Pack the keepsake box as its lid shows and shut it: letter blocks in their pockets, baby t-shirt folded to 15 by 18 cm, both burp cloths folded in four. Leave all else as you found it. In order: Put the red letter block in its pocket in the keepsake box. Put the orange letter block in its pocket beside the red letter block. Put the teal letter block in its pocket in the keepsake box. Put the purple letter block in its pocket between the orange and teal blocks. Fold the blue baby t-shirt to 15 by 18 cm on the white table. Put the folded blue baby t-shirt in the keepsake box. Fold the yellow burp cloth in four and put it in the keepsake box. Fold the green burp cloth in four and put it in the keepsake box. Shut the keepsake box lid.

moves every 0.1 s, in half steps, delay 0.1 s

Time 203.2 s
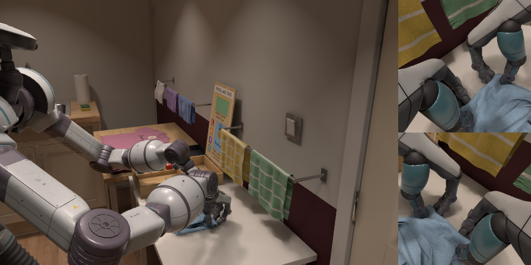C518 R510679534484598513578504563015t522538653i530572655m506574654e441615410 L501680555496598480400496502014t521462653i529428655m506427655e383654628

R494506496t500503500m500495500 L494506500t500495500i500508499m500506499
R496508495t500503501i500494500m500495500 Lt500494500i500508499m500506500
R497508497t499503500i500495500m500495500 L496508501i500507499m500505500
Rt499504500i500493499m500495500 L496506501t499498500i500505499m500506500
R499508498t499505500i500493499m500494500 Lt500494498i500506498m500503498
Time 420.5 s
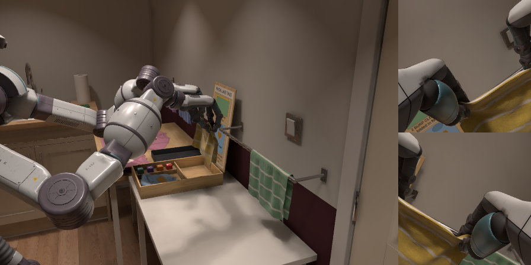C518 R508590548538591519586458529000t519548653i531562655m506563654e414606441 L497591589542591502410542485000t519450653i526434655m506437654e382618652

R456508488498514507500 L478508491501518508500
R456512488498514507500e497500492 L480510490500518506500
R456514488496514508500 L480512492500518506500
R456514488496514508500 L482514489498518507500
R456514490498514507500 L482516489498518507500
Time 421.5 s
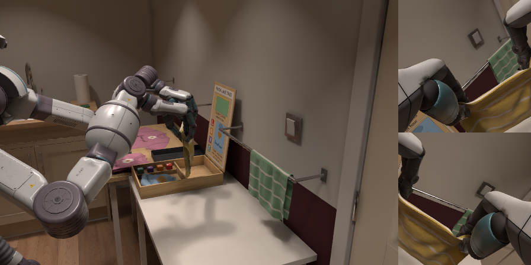C518 R484597541530595508595470504000t519548653i531562655m506563654e411611438 L485598583529595490406530516000t519450653i526434655m506437654e376619658

R463526490498518505500e498508501 L488528485499520504500
R464528489499518504500 L490532484501520504500
R466530488499518504500 L492532484501520504500
R466534488499518504500 L494532483501520504500
R467532490499516504500 L496532482501520504500
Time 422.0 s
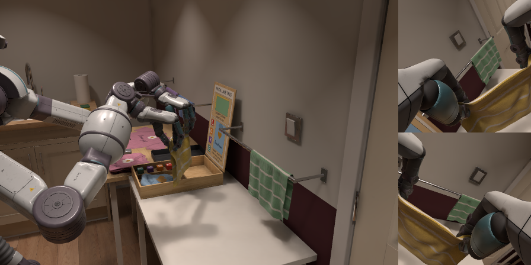C518 R475604538528596504596472490000t519548653i531562655m506563654e409615439 L482605579524596486409527531000t519450653i526434655m506437654e373621659

R470528492499514504500 L495530485499518503500
R474522492499514504500 L495524487499514503500
R481520494499512503500 L497520491501510502500
R488514496499508503500 L500514494501508502500
R492508496
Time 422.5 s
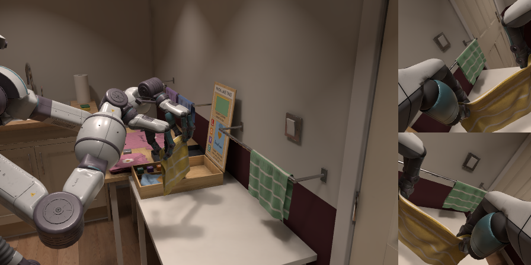C518 R466612535525597501594476476000t519547653i531562655m506563654e407619440 L480612574519597483415525546000t519450653i526434655m506437654e372623659

L500500500
R500500500498500501500
hold
hold
hold
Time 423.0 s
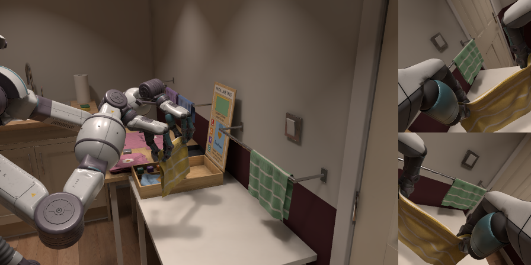C518 R465613535525597500594476475000t519547653i531562655m506563654e407620441 L480613574518597483415524547000t519450653i526434655m506437654e372623659

hold
R499500498 L500500500
hold
hold
hold
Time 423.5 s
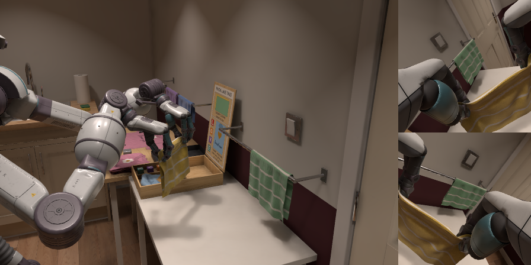C518 R465613535525597500594476475000t519547653i531562655m506563654e407620441 L480613574518597483415524547000t519450653i526434655m506437654e372624659

hold
hold
R497510499502502499500 L501512497500504500500
R492524496504504499500e490512489 L501524496499506498500
R486538496503506497500e482520485 L501538491499510498500
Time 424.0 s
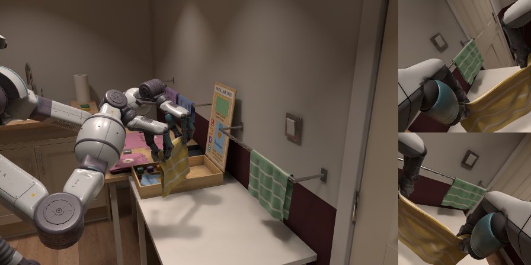C518 R465613535525597500594476474000t519547653i531562655m506563654e407620441 L480614574518597483416524548000t519450653i526434655m506437654e372624659

R483544495505508496500e478528486 L500544489499512498500
R482548496505508496500e475532488 L502548487499512498500
R483552495505508496500e475534488 L502552487499512498500
R485548494507508495500e475530488 L504548488499514498500
R487550494507508495500 L504552488499514498500
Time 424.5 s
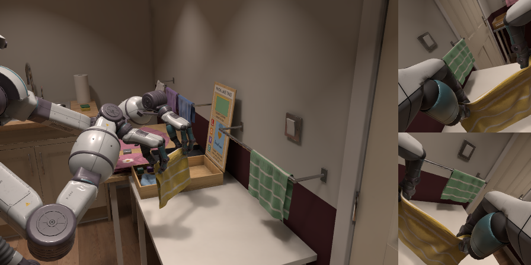C518 R461625534528596503591474467000t519547653i531562655m506563654e401627438 L480625571518596480421526556000t519450653i526434655m506437654e369629658

R493548492505508496500 L506548487500510500500
R499548490504506501500 L510548486500506500500
R509546489503502503500 L516546486501504504500
R518544485504500505500e480510479 L522544484504502505500
R525540481504500505500e481504477 L528538482504500505500
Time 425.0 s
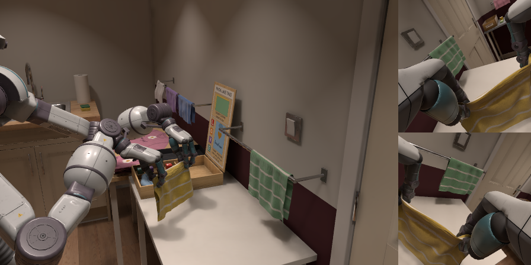C518 R461637532530595505589475461000t519547653i531562655m506563654e395634434 L482638567516596479426526562000t519450653i526434655m506437654e368633654

R531536479504500505500e484502478 L529538479504500505500
R533532478502500506500e489500481 L533534480504500505500
R534530477500500506500e492498484 L534530477504500505500
R538526476500500506500e493498486 L538526476503500503500
R540524474502500506500e495496485 L538524476503500503500
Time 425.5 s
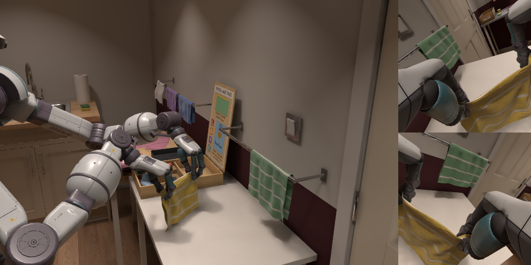C518 R468647527524597507590480460000t519547653i531562655m506563654e391635430 L490648562510598482425520563000t519450653i526434655m506437654e375633646

R538526474502502506500e495496487 L536528477504500505500
R538526474502502506500 L536526477505500502500
R538526476502500506500 L538524476505500502500
R538528476500500506500 L536530477504498505500
R536528477500500506500 L536530477503500503500
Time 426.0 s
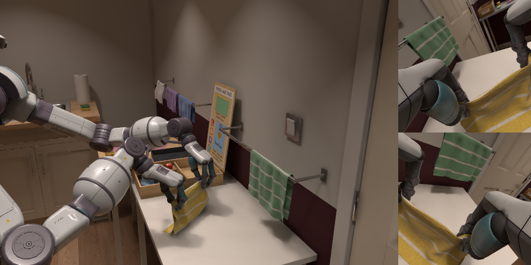C518 R478654521519598508590486459000t519547653i531562655m506563654e390634427 L500655556506599485425514564000t519450653i526434655m506437654e383631636

R536526477501500504500 L537530479503500503500
R536530475502500506500 L535532479503500503500
R536530475500500506500 L534528477503500503500
R536530477500500506500 L535530479504500505500
R534530477499500504500e503494497 L535532479504500505500
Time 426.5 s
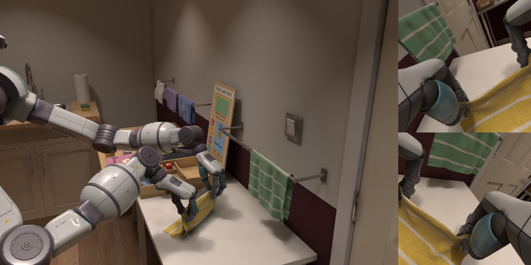C518 R487663514513599508591491459000t519547653i531562655m506563654e390634427 L509663549502599487424510564000t519450653i526434655m506437654e390628624

R534530477499500504500e505494496 L534532477503498503500
R536530477500500506500e504496501 L533532478505498502500
R534532477500500506500e503498503 L533532480505500502500
R534528477 L535526479
R529528481499500503500 L529530481
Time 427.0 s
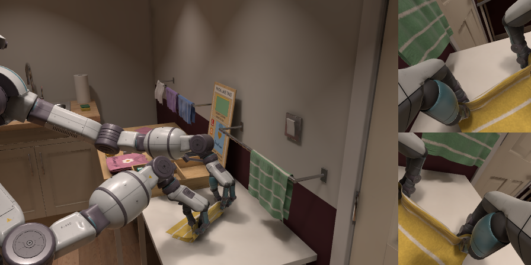C518 R496671509508599508591496459000t519547653i531562655m506563654e392633428 L518671544498600491424504564000t519450653i526434655m506437654e398623611

R526524484 L524524485
R519516487498500501500 L520516491
R513510489 L514512493
hold
R503500497
